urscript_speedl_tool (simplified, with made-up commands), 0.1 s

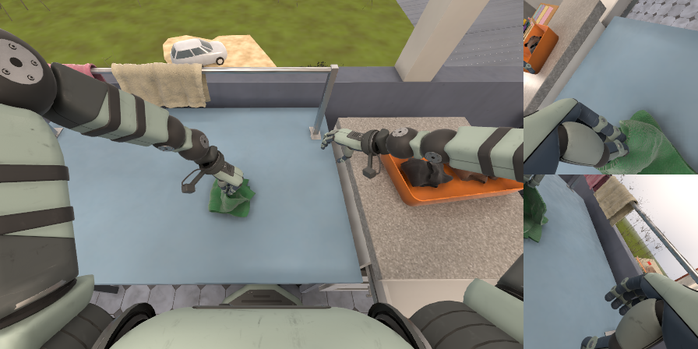R 214 525 413, -18 97 17, -68 -25 69, 49, tips 13 9 104, 18 70 105, 3 70 105, -11 71 102. L -98 567 304, -22 98 1, -98 -22 1, 0, tips 13 -32 105, 18 -42 106, 4 -37 104, -11 -38 102. Base. Head 0 57. Camera 1476, 0 84 54, 100 0 0

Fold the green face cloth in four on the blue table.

right: speedl(in_tool([0.000, 0.000, 0.000, 0.00, 0.00, 0.00]), a=5)
right: rq_move(98)
right: set_thumb([0.000, 0.000, 0.000])
right: set_index([0.000, 0.000, 0.000])
right: set_middle([0.000, 0.000, 0.000])
right: set_ring([0.000, 0.000, 0.000])
left: speedl(in_tool([0.002, 0.076, -0.016, 0.34, -0.01, -0.01]), a=5)
left: rq_move(254)
left: set_thumb([0.000, 0.000, 0.000])
left: set_index([0.000, 0.000, 0.000])
left: set_middle([0.000, 0.000, 0.000])
left: set_ring([0.000, 0.000, 0.000])
set_base([0.000, 0.000, 0.00])
set_head([0.00, 0.00])
